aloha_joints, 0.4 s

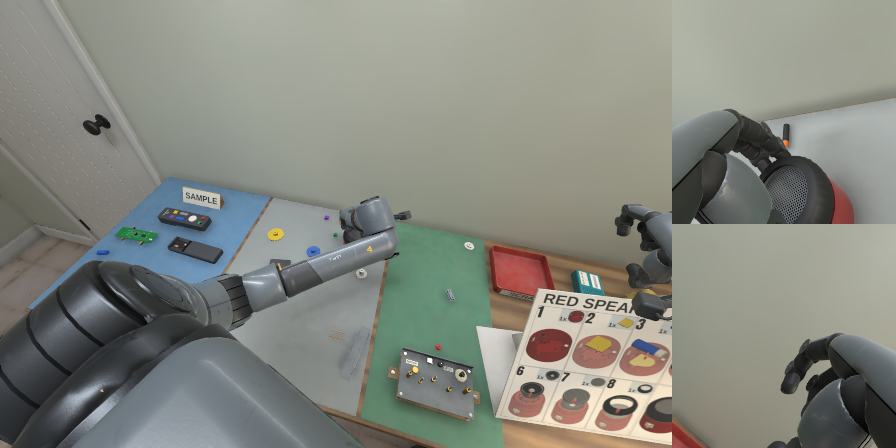R joints 30 77 -41 132 17 -48 59, 589 -181 1165, 49 1 -87, 82 34 47, 26, tips 17 17 108, 27 75 109, 6 44 74, -13 40 67. L joints 16 27 -29 91 -6 -90 88, 577 296 890, 1 1 -100, -54 -84 -1, 69, tips 17 -4 124, 27 -90 124, 6 -89 124, -14 -43 56. Torso joints 763. Base. Camera 112 44 1516, 55 39 -74, 57 -82 0
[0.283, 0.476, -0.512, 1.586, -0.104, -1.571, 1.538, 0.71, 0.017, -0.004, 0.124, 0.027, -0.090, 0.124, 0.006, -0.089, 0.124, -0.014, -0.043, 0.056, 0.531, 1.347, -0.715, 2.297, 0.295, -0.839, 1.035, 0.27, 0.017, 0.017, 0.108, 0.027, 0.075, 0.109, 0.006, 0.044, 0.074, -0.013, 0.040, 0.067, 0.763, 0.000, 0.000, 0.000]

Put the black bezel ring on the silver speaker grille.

[0.165, 0.813, -0.555, 1.768, 0.294, -0.992, 0.863, 0.56, 0.022, -0.053, 0.113, 0.025, -0.063, 0.121, 0.006, -0.064, 0.119, -0.013, -0.043, 0.056, 0.539, 1.342, -0.719, 2.292, 0.300, -0.842, 1.031, 0.27, 0.017, 0.017, 0.108, 0.026, 0.075, 0.109, 0.006, 0.044, 0.075, -0.013, 0.040, 0.066, 0.762, 0.000, 0.000, 0.000]
